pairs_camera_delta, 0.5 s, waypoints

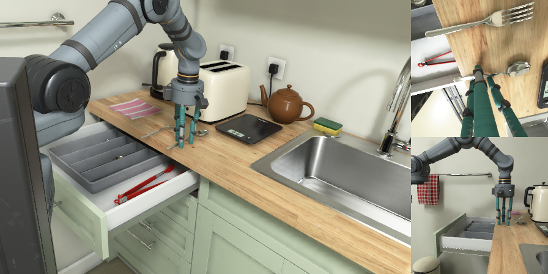R -71 10 1062, -9 89 44, 21 -42 89, 36. Base. Camera 1407, 9 -89 -44

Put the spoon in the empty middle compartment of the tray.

position x=+0 y=+2 z=+2 rotation rx=+0.2 ry=-0.1 rz=+0.0 grip=-36 | base forward=+0 left=+0 turn_left=+0.0
